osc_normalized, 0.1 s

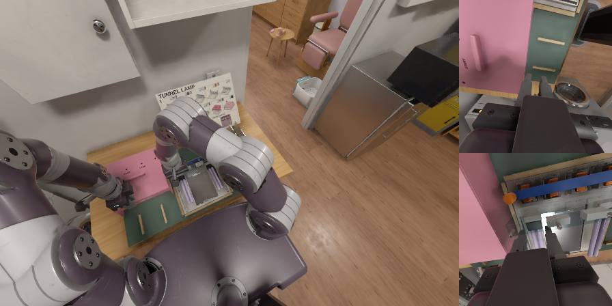R 409 16 96, 0 0 -100, -1 -100 0, 39. L 351 213 178, 0 0 -100, -100 1 0, 18. Base. Camera 6 -30 830, 48 -25 -84, -45 -89 0

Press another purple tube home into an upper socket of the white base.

[-0.006, -0.073, 0.072, 0.004, 0.002, 0.000, 0.17, -0.003, 0.001, 0.001, 0.000, 0.000, 0.000, 0.61, 0.000, 0.000, 0.000]
